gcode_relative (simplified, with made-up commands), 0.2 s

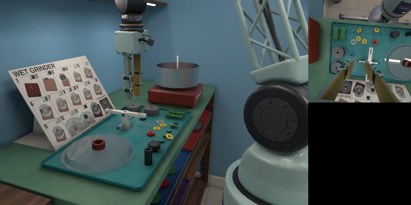R 548 -297 144, 2 -4 -100, 2 100 -4, 48. Base. Camera 114 549 408, 36 -88 -31, -93 -38 0

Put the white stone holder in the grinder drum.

G91 G1 X8.1 Y29.9 Z-15.0 A0.5 B1.1 C1.3 S48.0
